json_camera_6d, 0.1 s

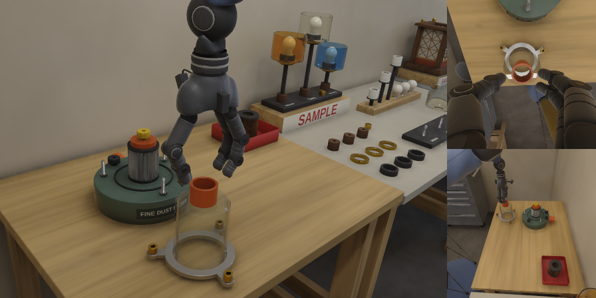R -34 34 770, -6 90 43, 80 -21 56, 62, tips 0 -43 177, 15 42 178, -15 41 178. Camera 1345, 7 -90 -43
{"arm": {"position": [-0.034, 0.034, 0.770], "rotation": [-0.593, -0.380, 0.709, 0.802, -0.212, 0.558], "gripper": 0.062, "thumb": [0.000, -0.043, 0.177], "index": [0.015, 0.042, 0.178], "middle": [-0.015, 0.041, 0.178]}}

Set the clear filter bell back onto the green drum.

{"arm": {"position": [-0.036, 0.059, 0.782], "rotation": [-0.592, -0.380, 0.710, 0.803, -0.211, 0.557], "gripper": 0.062, "thumb": [0.000, -0.043, 0.177], "index": [0.015, 0.042, 0.178], "middle": [-0.015, 0.042, 0.178]}}
